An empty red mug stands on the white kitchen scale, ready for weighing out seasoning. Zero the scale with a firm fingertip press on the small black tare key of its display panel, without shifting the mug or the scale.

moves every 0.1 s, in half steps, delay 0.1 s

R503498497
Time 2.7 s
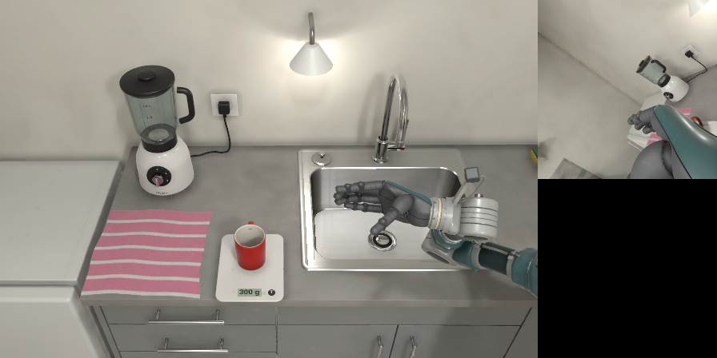C542 R539670417410497456456503590096t515488623i521606624m504606625r487607622l472604602e606741458

Rt507504501i500503499m500501500
Rt537527501i501509496m500509499r500504499
Rt558557487i503525486m500522495r499513495l497504497
Rt551582467i505530479m500539482r497528485l494509493
Rt511588453i505530475m500535479r496531480l490516486
Rt486562464i503516485m501522484l491516485
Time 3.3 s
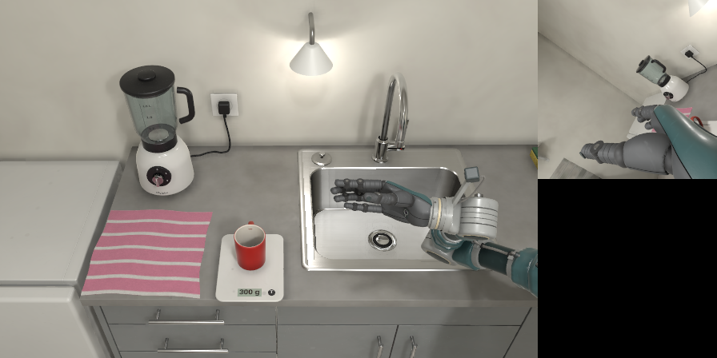C542 R539670417410497456456503590074t574539612i524627613m504630620r486621616l470606601e606741458

Ri501505495m501507493r498509492l494508492
Rt488509496i499498502m500499501
Rt494494506i493474520m499473518r500490508l499499500
Rt492479512i491442527m499427517r502448520l502477512
Rt482465511i493422519m501401481r505409498l510438505
